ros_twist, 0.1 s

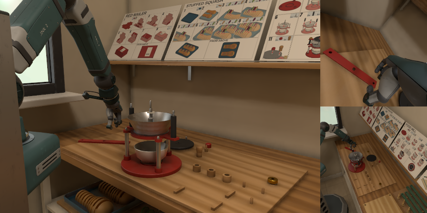R 624 -121 81, -10 1 -99, 97 -21 -10, 27, tips 16 17 107, 16 76 108, 6 43 75. Base. Camera -472 -366 382, 98 4 -18, 4 -100 0

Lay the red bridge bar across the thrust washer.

twist: {linear: {x: 0.072, y: 0.114, z: -0.121}, angular: {x: -0.08, y: -0.23, z: 0.26}}
gripper: {position: 0.025}
thumb: {thumb_x: 0.000, thumb_y: 0.000, thumb_z: 0.000}
index: {index_x: 0.000, index_y: 0.016, index_z: 0.011}
middle: {middle_x: 0.000, middle_y: 0.010, middle_z: 0.020}
cmd_vel: {linear: {x: 0.000, y: 0.000}, angular: {z: 0.00}}
